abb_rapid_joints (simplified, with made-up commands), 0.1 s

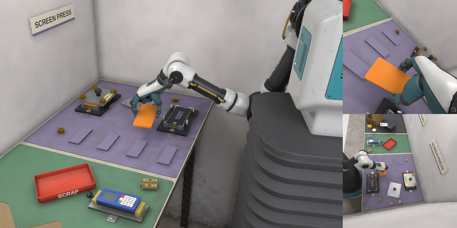R joints 10 6 107 4 -80 4, 488 -264 75, 1 0 -100, 100 -4 1, 62, tips 15 10 124, 23 86 125, 7 87 125, -10 42 56, -22 41 51. Torso joints 406. Base. Camera 300 776 687, 8 -86 -50, -99 -12 4
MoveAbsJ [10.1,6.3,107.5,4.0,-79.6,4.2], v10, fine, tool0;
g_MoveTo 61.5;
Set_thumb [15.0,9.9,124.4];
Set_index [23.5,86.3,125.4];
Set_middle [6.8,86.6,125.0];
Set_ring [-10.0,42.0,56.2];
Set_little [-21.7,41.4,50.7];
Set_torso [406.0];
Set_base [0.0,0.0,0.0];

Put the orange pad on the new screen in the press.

MoveAbsJ [2.1,14.7,114.9,8.0,-79.2,11.5], v400, fine, tool0;
g_MoveTo 46.9;
Set_thumb [16.0,22.8,123.4];
Set_index [23.6,78.8,125.4];
Set_middle [6.6,79.9,124.3];
Set_ring [-10.5,41.5,56.9];
Set_little [-21.3,41.4,50.7];
